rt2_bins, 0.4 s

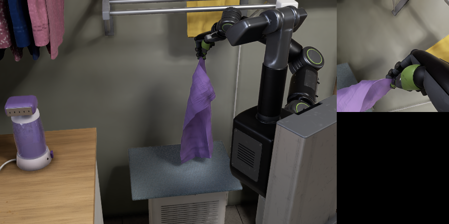R 502 -148 558, 12 -1 -99, 99 -6 12, 0, tips 8 47 110, 24 52 110, 9 58 117, -12 48 55, -26 46 51. Camera -578 814 1149, 70 -52 -50, -60 -80 -1

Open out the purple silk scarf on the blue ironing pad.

0 95 94 131 127 125 132 255 128 128 128 128 128 128 128 128 128 128 128 128 128 128 128
